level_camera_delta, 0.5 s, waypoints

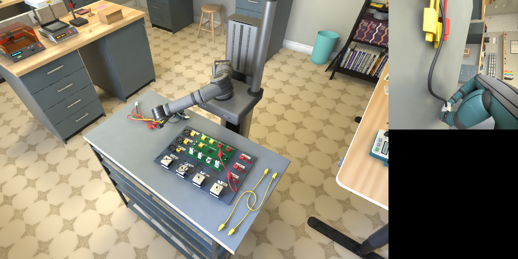R -95 884 917, 67 73 9, -13 0 99, 6, tips 13 26 105, 13 50 105, 5 38 53. Base. Camera 1758, -4 73 68, 100 5 0

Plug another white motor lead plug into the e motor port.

R500500500500500500494t502514496i502487496m500500500 B500500500
